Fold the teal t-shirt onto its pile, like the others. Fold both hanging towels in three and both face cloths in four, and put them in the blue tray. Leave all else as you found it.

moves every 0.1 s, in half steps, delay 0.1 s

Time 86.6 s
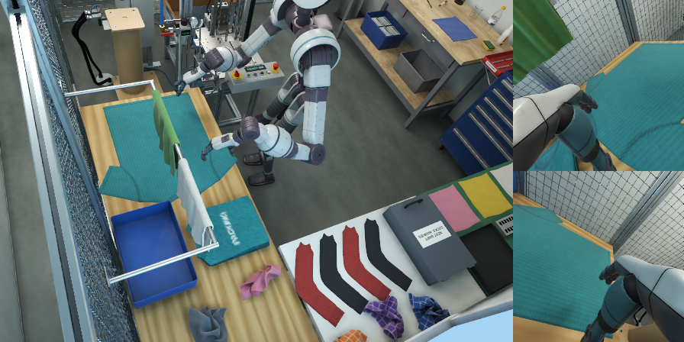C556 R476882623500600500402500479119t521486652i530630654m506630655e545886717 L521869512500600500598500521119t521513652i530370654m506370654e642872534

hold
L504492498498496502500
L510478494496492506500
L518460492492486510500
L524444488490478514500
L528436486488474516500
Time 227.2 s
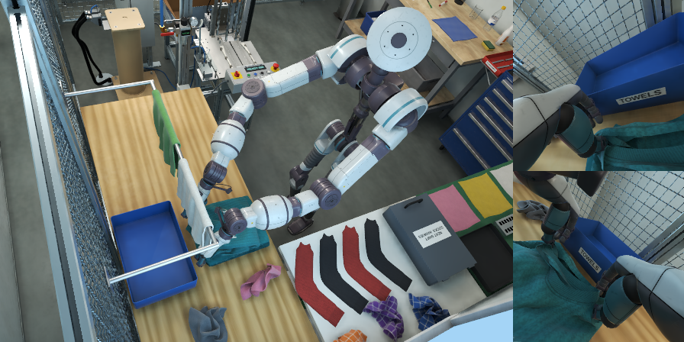C556 R497901444494600494432492427017t522539652i530574653m506577654e555818572 L514900394495600494568508573028t521466653i530418654m506417654e643846457

R484480498490508510500 L492480496490508512500
R490468498492506508500 L496470498492506510500
R496466502494506506500t500499501i500505500m500503500 L498468500494504508500
R504466504498506504500t500495501i500508500m500507500 L504468502498506504500
R510468506500506502500t500493500i500510500m500510500 L508470506500506500500t500501500
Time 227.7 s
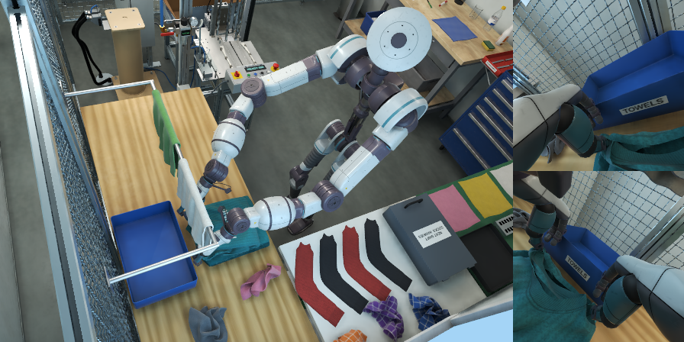C556 R493895443485598486428480434019t522537653i530576654m506577654e554819575 L511894392486598486571520567028t521466653i530418654m506417654e647849456

R512468508500506500500 L514468506500506500500
R516470510500506500500e490486520 L518470508500506500500
R520472512500504500500 L522474508502506500500
R520470510500504500500 L520472510
R518472512 L522474510500504500500
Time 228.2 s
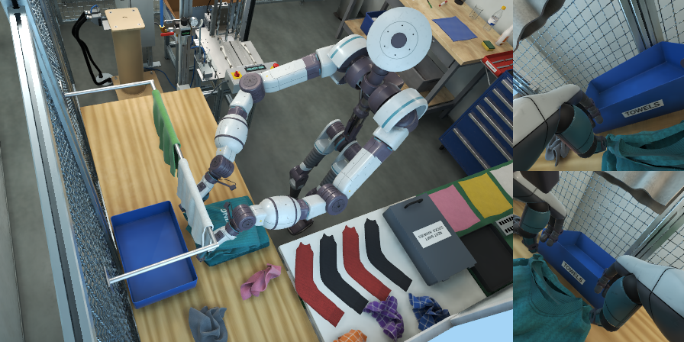C556 R496886446484598486425479437035t522530653i530586654m506586655e552816580 L515886394484598486575521563029t521467653i530418654m506417654e653851453

R520474510502504498500 L520476510500504500500
R516478508 L518480508500504498500
R512484506500502500500 L512484506
R506492504500502500500 L506494502
L500498500502500500500
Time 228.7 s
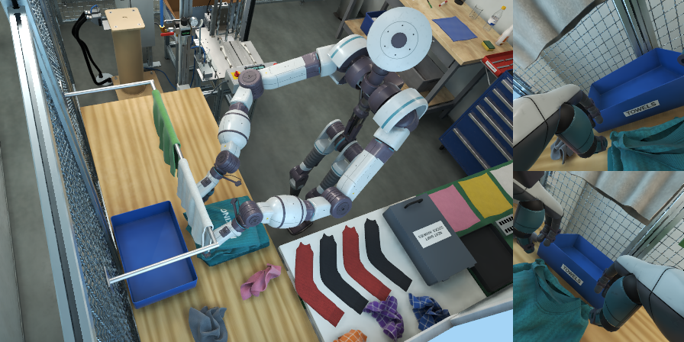C556 R501880448483598487423479440036t522530653i530586654m506587655e550815585 L520880397484598486577521560029t521467653i530418654m506417654e658853451

hold
L500500500
R500502500
hold
R506494506 L506492504500502500500
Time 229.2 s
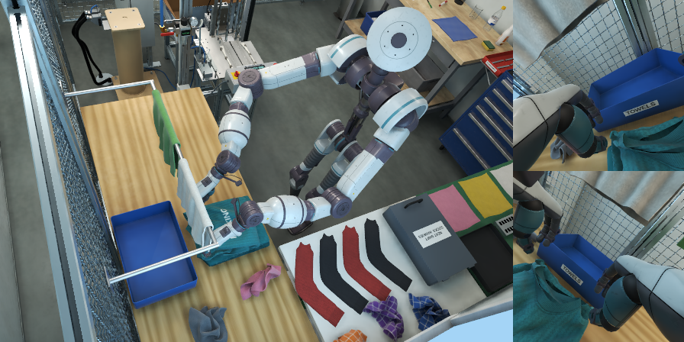C556 R501880448484598487423479440036t522530653i530586654m506587655e550815585 L520880397484598487577520561029t521467653i530418654m506417654e658853451

R516484514500504500500 L518482512
R528472524502506498500e490488526 L536468522500504498500e534510484
R544462535502508498500e488484534 L550454535502506498500e546512481
R551454545502510498500e487484542 L560444539502508498500
R557454549504510496500e489486542 L563444545504508498500
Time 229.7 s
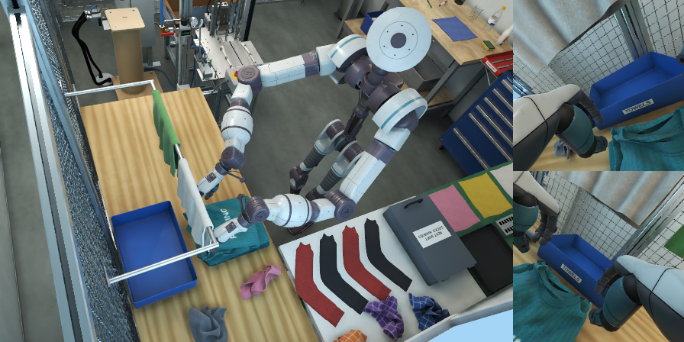C556 R506874453484598488420480443036t522530653i530586654m506587655e548813590 L527873401484598488579520558029t521467653i530418654m506417654e665855449

R555458553504510496500e490488540 L565452545504508496500
R557460553504512496500e492488538 L565456547504510496500
R559464555504512496500e494490536 L565458549502510496500
R561464557504512496500e494490536 L567458551502508496500
R563466561504512496500e494490534 L565462553504508494500
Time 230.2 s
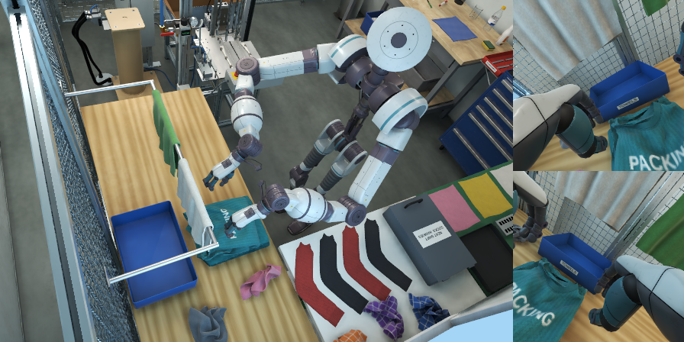C556 R521863467485598491415482451036t522530653i530586654m506587655e546810601 L544860414484598490583519552029t521467653i530418654m506417654e679859445

R563468563504514494500e496492532 L565468553504508494500
R555472557504512496500e498494526 L555474549504508496500
R543482545504510496500e500496518 L544482539502506496500
R528492528 L528490524502504496500
hold
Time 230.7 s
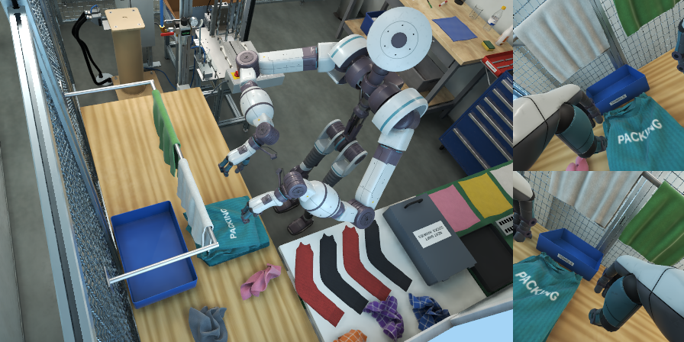C556 R537855482487599493409485460036t522530653i530586654m506587655e545809610 L560853427486599492587516547029t521467653i530418654m506417654e689862444

hold
hold
hold
R502498500
hold
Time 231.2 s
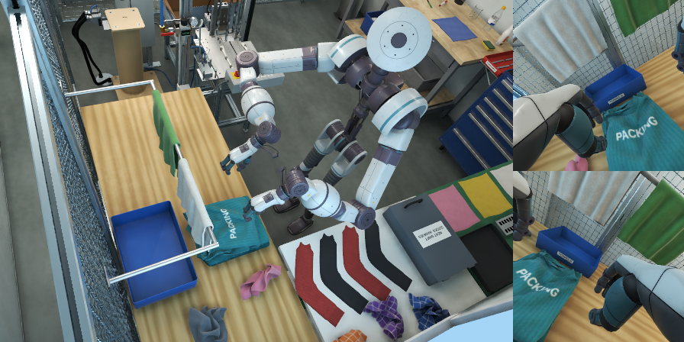C556 R538855483487599495409486461036t522530653i530586654m506587655e545809611 L561852428487599493588514546029t521467653i530418654m506417654e689861443

R502498500 L502500502
hold
R502500500 L500500500
hold
hold
